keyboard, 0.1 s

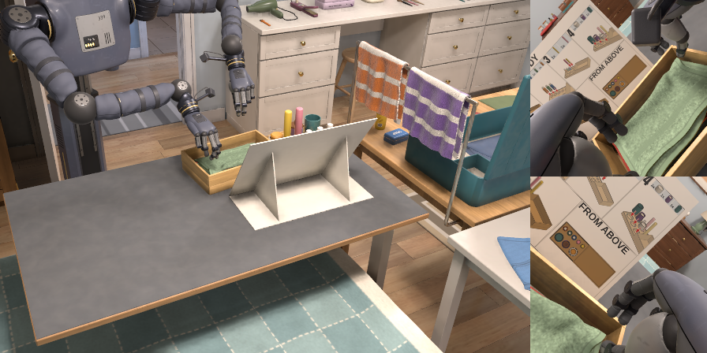R -147 890 1542, 12 98 -19, 63 -22 -74, 25, tips 15 27 124, 24 67 125, 6 67 125, -10 40 66, -21 39 60. L -65 829 1744, 8 99 -10, -27 12 95, 40, tips 15 -19 125, 23 -75 125, 6 -75 125, -10 -40 66, -21 -39 60. Base. Camera 1004, 2 53 85, 100 -3 0

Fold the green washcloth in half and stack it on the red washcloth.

R> d3 f9 x1 L> d2 r3 w6
